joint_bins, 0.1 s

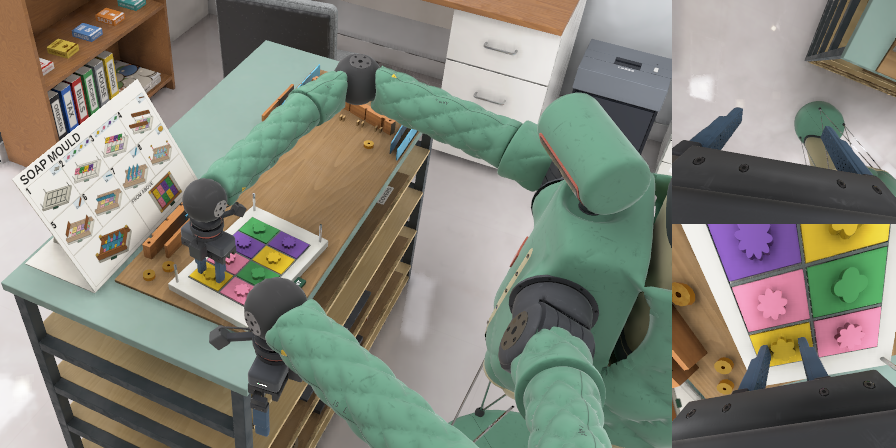R joints 97 15 -98 90 -84 84 -3, 777 124 46, 0 0 -100, -97 23 0, 39. L joints 24 116 -8 128 119 -88 31, 467 509 263, 0 0 -100, 0 -100 0, 110. Torso joints 514. Base. Camera 202 1159 1289, 20 -70 -68, -95 -32 5

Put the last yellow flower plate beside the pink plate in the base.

128 128 128 128 128 128 128 103 128 128 128 128 128 128 128 255 128 128 128 128
